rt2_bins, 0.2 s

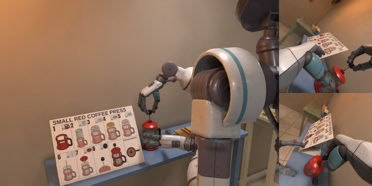R 631 244 226, 0 0 -100, 8 100 0, 17, tips 21 38 153, 34 74 155, 9 76 154. L 521 239 132, 96 25 -14, 25 -97 -4, 118, tips 21 11 152, 30 -127 154, 6 -127 154. Base. Camera -525 583 699, 93 -23 -29, -25 -97 -3

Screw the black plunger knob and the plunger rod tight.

0 128 128 121 128 128 123 251 128 128 128 128 128 128 128 128 128 145 112 120 122 124 144 2 128 128 128 128 128 128 128 128 128 128 128 128
